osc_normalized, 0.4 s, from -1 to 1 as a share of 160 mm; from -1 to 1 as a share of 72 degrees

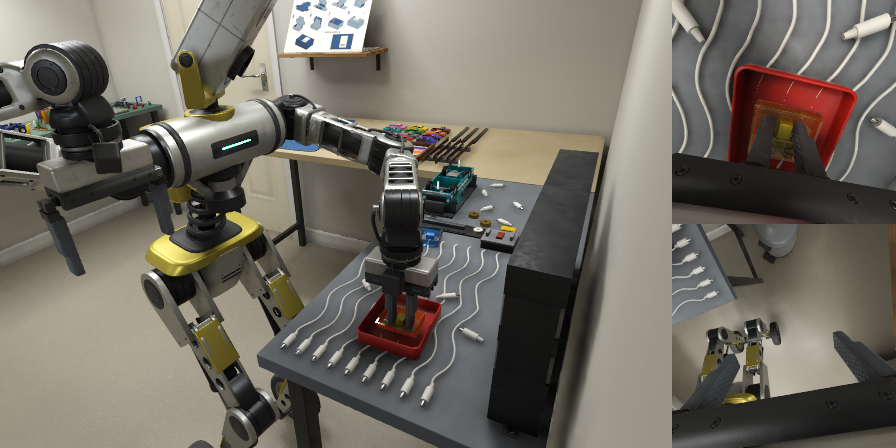R 296 -338 258, 0 0 -100, 0 -100 0, 110. L 511 -14 21, 0 0 -100, 99 17 0, 22. Base. Camera 825 -531 510, -59 68 -45, 78 63 -7

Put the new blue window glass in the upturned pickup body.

[0.000, 0.000, 0.000, 0.000, 0.000, 0.000, -1.00, -0.008, 0.025, 0.231, 0.000, 0.000, -0.011, 0.60, 0.000, 0.000, 0.000]
